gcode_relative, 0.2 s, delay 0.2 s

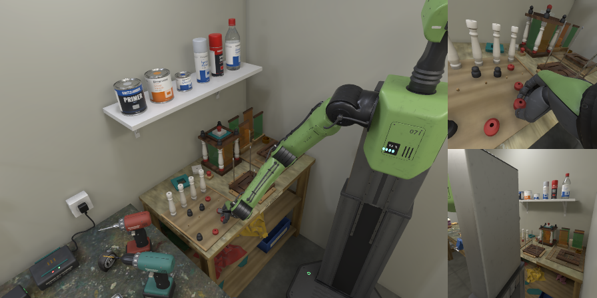R 216 -558 47, 18 -29 -94, -84 -54 0, 19, tips 15 31 124, 24 65 126, 6 63 124, -10 38 58. Base. Camera 902 -42 1067, -66 -47 -58, -55 83 -5

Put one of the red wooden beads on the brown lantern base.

G91 G1 X-0.2 Y0.6 Z6.3 A0.0 B0.0 C3.1 S3.9
